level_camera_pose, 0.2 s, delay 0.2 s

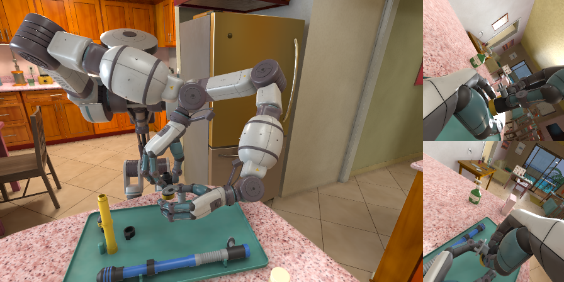R -125 357 571, 7 99 -7, -83 2 -55, 20, tips 26 35 153, 30 73 154, 6 78 153. L -121 420 576, -94 4 33, 33 -13 94, 44, tips 21 -26 153, 30 -95 155, 6 -85 153. Camera 585, 1 38 93, 100 -2 0
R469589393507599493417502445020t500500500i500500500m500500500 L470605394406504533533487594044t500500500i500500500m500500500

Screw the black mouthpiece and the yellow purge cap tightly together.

R469589393509599492472495404006t500533488i499482493m501487495 L470605394406504533533487594046t500501500i500504500m500494501
